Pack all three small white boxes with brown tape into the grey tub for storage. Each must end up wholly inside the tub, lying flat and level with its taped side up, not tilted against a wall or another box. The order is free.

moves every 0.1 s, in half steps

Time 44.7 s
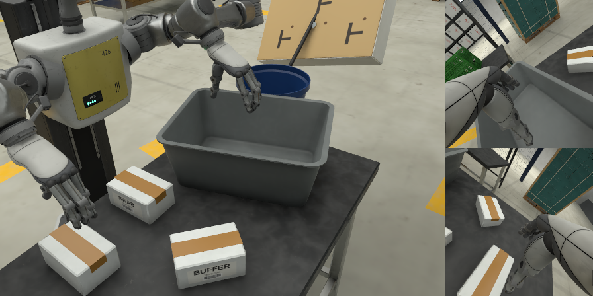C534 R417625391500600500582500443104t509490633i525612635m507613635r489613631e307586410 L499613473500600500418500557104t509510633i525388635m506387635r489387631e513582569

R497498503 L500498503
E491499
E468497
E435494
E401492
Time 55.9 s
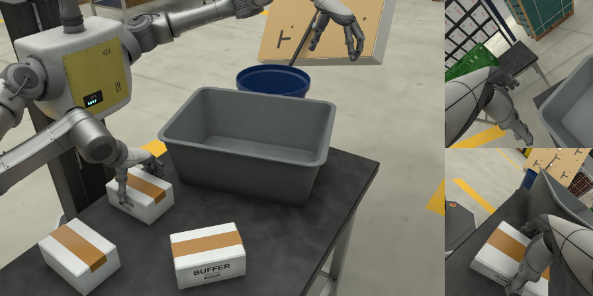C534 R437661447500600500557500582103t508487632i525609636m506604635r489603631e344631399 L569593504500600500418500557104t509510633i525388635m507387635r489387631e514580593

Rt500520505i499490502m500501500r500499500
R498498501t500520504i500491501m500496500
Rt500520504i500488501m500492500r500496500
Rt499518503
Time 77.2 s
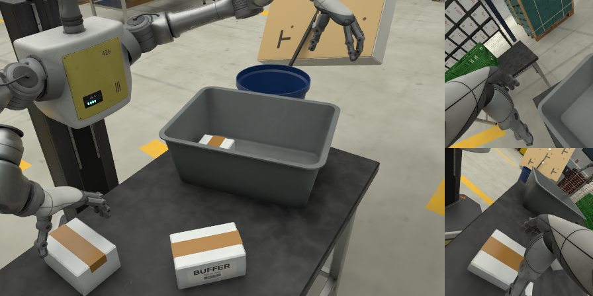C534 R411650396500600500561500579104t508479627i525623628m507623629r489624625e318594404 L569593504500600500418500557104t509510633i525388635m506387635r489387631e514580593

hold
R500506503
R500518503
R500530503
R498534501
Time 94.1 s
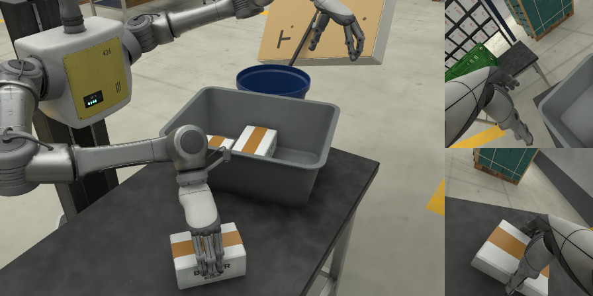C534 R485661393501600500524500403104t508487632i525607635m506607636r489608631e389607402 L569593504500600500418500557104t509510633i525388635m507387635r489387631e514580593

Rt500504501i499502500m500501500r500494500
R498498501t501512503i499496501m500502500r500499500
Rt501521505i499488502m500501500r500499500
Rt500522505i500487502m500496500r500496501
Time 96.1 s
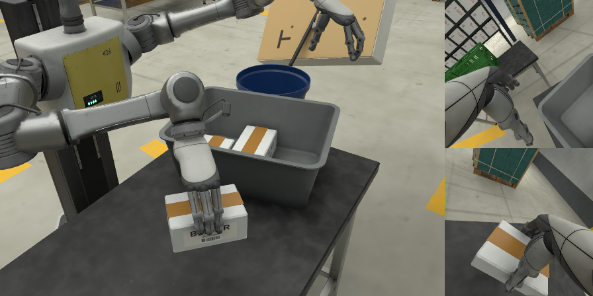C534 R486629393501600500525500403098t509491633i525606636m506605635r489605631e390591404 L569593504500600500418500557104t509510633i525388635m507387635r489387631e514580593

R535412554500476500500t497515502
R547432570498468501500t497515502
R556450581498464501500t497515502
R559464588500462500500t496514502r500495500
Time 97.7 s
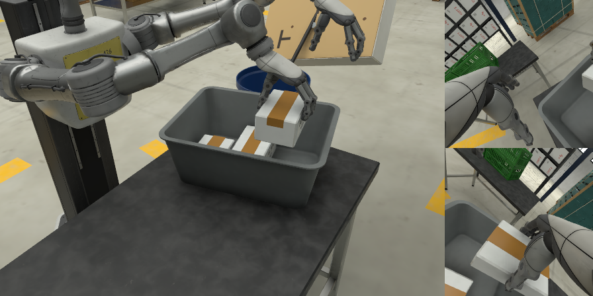C534 R533612460499600500592501462096t509492633i525604636m506605635r489604631e429582434 L569593504500600500418500557104t509510633i525388635m506387635r489387631e514580593

R513500523t494514502
R503498508t494514502i500493501
Rt494514502m501497501
Rt494514502
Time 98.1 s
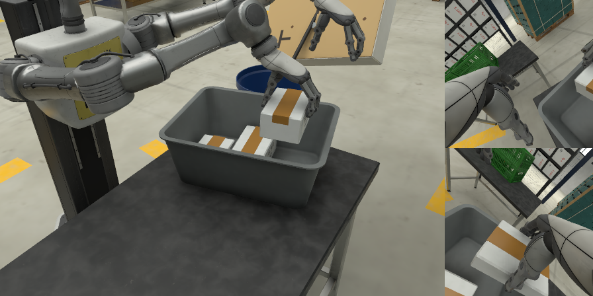C534 R535612463500600501593500463097t509491633i525604636m506604636r489604631e431582437 L569593504500600500418500557104t509510633i525388635m506387635r489387631e514580593

Rt494514502
Rt494514502r500495501
Rt494514502
R494496499t494514502m500497500
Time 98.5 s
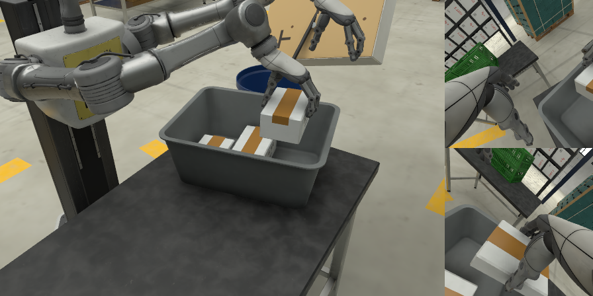C534 R535612463500600501593500463096t509491633i525604636m507604636r489604632e430583437 L569593504500600500418500557104t509510633i525388635m506387635r489387631e514580593

Rt494514502r500496500
Rt494514502
Rt494514502
Rt494514502
R496498498t494514502r500495501
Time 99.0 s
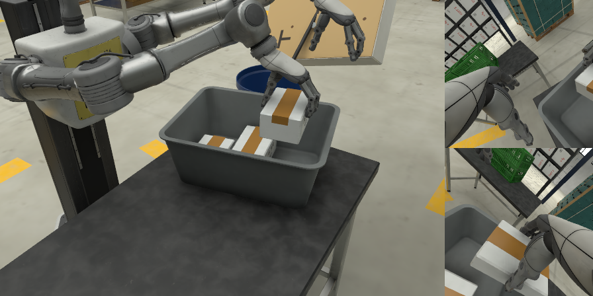C534 R535612463500600501593500463096t509491633i525604636m507604636r489604631e430583436 L569593504500600500418500557104t509510633i525388635m507387635r489387631e514580593

R494510499t495514502
R494528499t495514502
R497554500t495514502r500496500
R499572498t495514502
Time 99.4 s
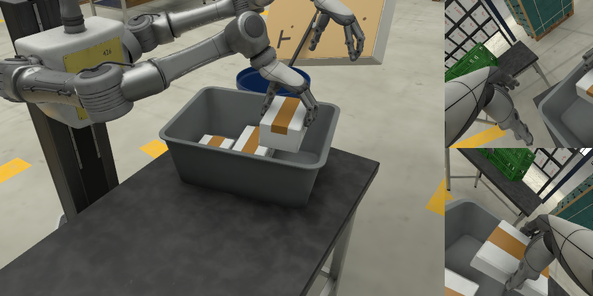C534 R535621463500600501593500463096t509492633i525604636m507604636r489604632e430586435 L569593504500600500418500557104t509510633i525388635m507387635r489387631e514580593

R497584500t495514502
R497586500t495514502e501552492
R497582500t495514502r500495501e501546494
R496576498t495513502i499492501
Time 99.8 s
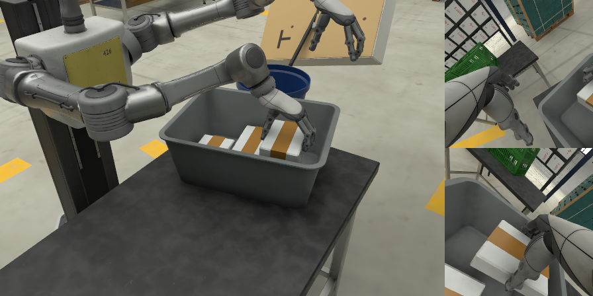C534 R535639462500600501593500463096t509492633i525604636m507604636r489604632e430597432 L569593504500600500418500557104t509510633i525388635m506387635r489387631e514580593

R494568499t495513502
R496560501t495514502r500496500
R497552500t495514502
R497546500t495514502
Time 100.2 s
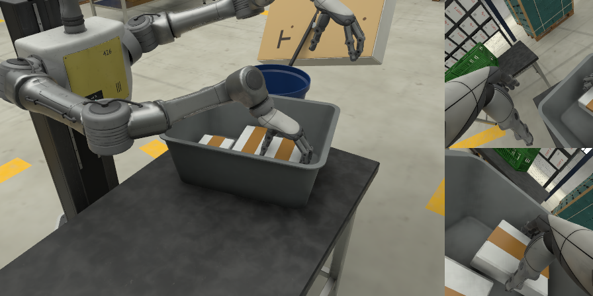C534 R535652462500600501593500463096t509492633i525604636m507604636r489604632e430605432 L569593504500600500418500557104t509510633i525388635m506387635r489387631e514580593

R497538500t495514502
R497532500t495514502
R497522500t495514502
R496518501t496510502i500494501e502506503
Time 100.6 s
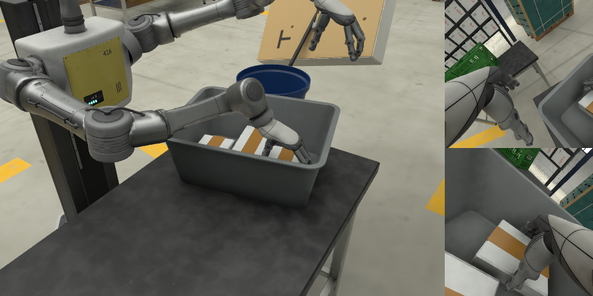C534 R535659462500600501593500463096t509492633i525604636m507604636r489604632e430610432 L569593504500600500418500557104t509510633i525388635m507387635r489387631e514580593

Rt499503501i500498501m500499500r500499500e502502503
Rt500500501i500501500m500501500r500501500
Rt500501500
Rt500502501m500501500r500501500
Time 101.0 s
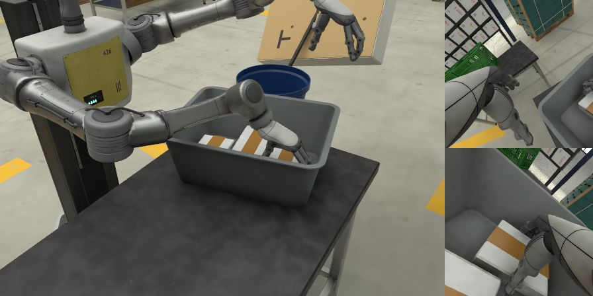C534 R535660462500600501593500463104t508486632i525607635m507606636r489606631e429610432 L569593504500600500418500557104t509510633i525388635m506387635r489387631e514580593

Rt500503501i499500500m500501500r500501500
Rt500501501i500502501m500503500r500503500
R497498500t500498498i500508499m500509499r500509499
Rt500496497i500508498m500508498r500510498
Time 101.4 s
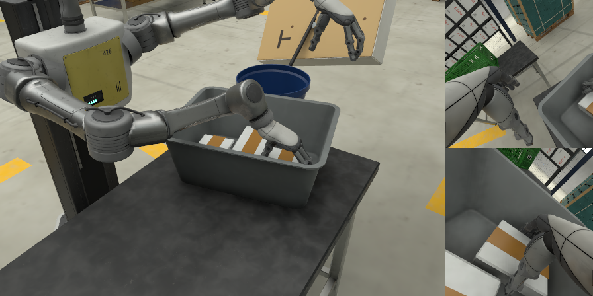C534 R535659462500600501593500463104t508487632i525613635m507612636r489612631e430610432 L569593504500600500418500557104t509510633i525388635m506387635r489387631e514580593

Ri500506497r500507498
Rt500499500i500503499
Rt500502501i500500499
Rt500503502
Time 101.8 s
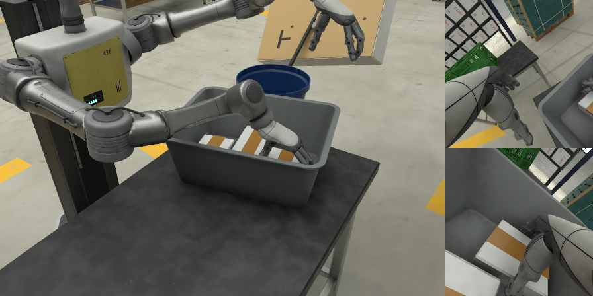C534 R535660462500600501593500463104t508486631i525615634m507615634r489617629e430610432 L569593504500600500418500557104t509510633i525388635m506387635r489387631e514580593

hold
hold
R497486500
R497470500
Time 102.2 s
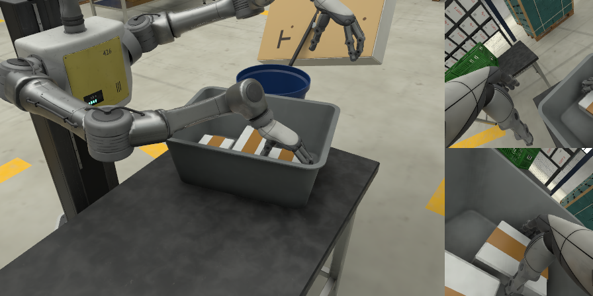C534 R535658462500600501593500463104t508487632i525615633m507615634r489617629e430610432 L569593504500600500418500557104t509510633i525388635m507387635r489387631e514580593

R497448500
R496432498
R496410498500502500500
R492400493e501438504
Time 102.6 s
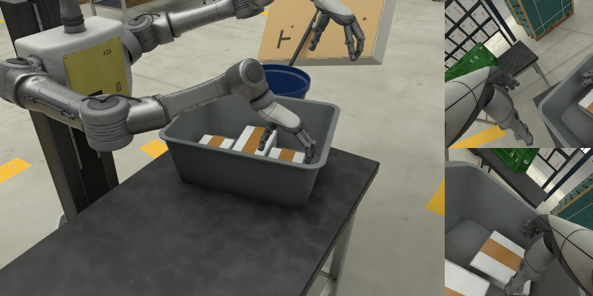C534 R535643462500600501593500462104t508487632i525615633m507615634r489617629e430603432 L569593504500600500418500557104t509510633i525388635m506387635r489387631e514580593

R487392487500504500500
R481394476
R473398465500504500500
R465406452500504500500
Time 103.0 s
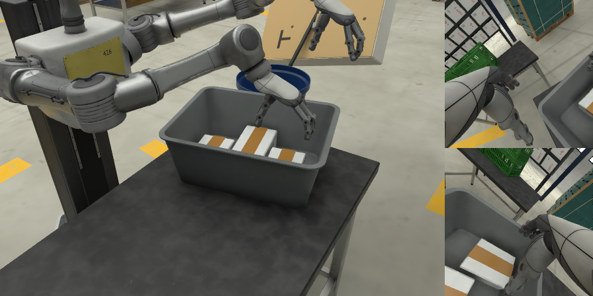C534 R531622456500600501592500460104t508487632i525615633m507615634r489617629e427590430 L569593504500600500418500557104t509510633i525388635m507387635r489387631e514580593

R456420443498504501500
R451434434498504501500
R452454436500504500500e457478465
R457474442500504500500
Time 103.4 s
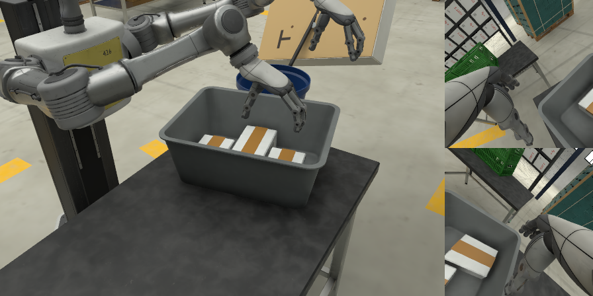C534 R521610443500600500590500457104t508487632i525615633m507615634r489617629e418583423 L569593504500600500418500557104t509510633i525388635m507387635r489387631e514580593

R465490456
R475498469
R486500485
R493500495
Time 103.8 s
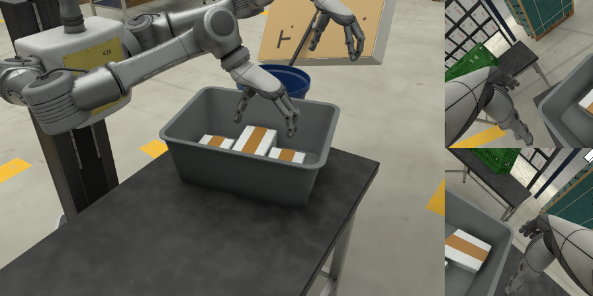C534 R517610438500600500590500457104t508487632i525615633m507615634r489617629e413583418 L569593504500600500418500557104t509510633i525388635m506387635r489387631e514580593

hold
hold
hold
R497498500
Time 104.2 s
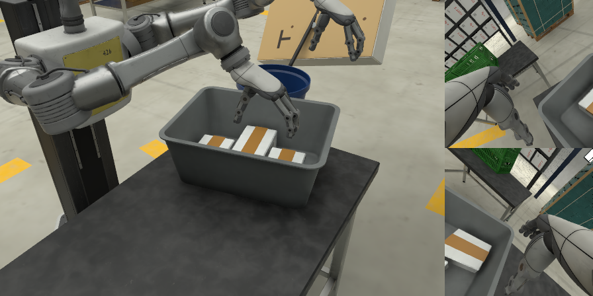C534 R518610438500600500590500457104t508487632i525615633m507615634r489617629e413583418 L569593504500600500418500557104t509510633i525388635m506387635r489387631e514580593

hold
hold
hold
hold
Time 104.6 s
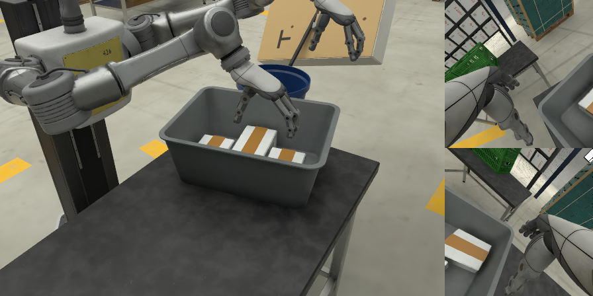C534 R518610438500600500590500457104t508487632i525615633m507615634r489617629e413583418 L569593504500600500418500557104t509510633i525388635m506387635r489387631e514580593

done
